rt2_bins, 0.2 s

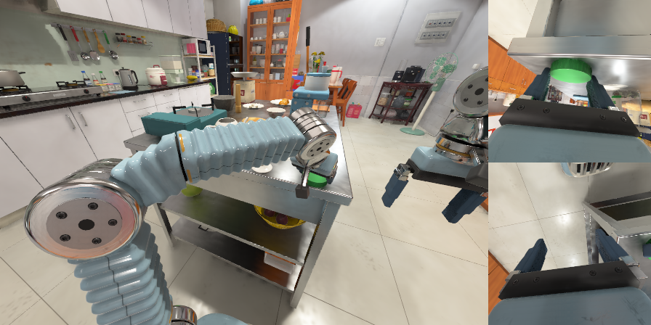R 424 -203 39, 0 0 -100, 0 100 0, 94. L 495 -2 22, 64 -20 -74, 29 96 0, 70. Camera 54 36 297, 78 34 -52, 40 -92 0

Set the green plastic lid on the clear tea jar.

0 128 128 128 128 128 128 0 128 128 128 128 128 128 82
